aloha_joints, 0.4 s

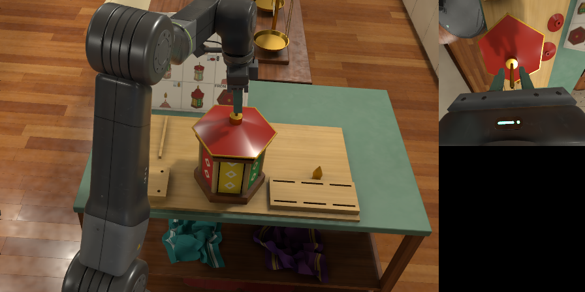R joints -12 29 75 -5 75 75, 575 23 293, 4 -8 -100, 88 48 0, 32. Torso joints 441. Base. Camera -237 -355 1039, 63 32 -71, 51 -86 6
[-0.208, 0.501, 1.304, -0.086, 1.314, 1.301, 0.29, 0.441, 0.000, 0.000, 0.000]

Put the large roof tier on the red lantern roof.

[-0.208, 0.482, 1.252, -0.085, 1.385, 1.295, 0.29, 0.442, 0.000, 0.000, 0.000]
